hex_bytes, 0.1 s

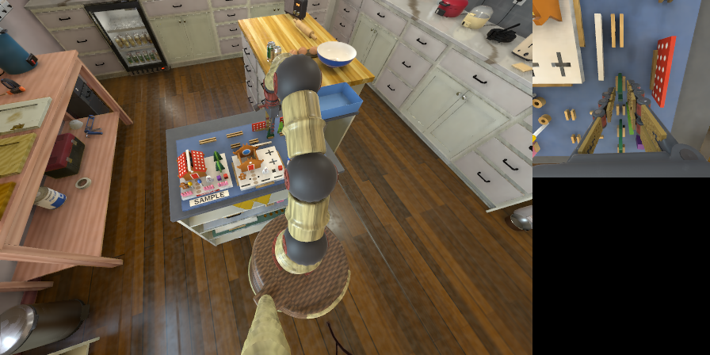R 28 752 753, 0 100 0, -34 0 94, 22. Base. Camera 836, 0 87 50, 100 0 0

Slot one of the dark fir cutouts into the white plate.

7FB804820800800800FF7800800800
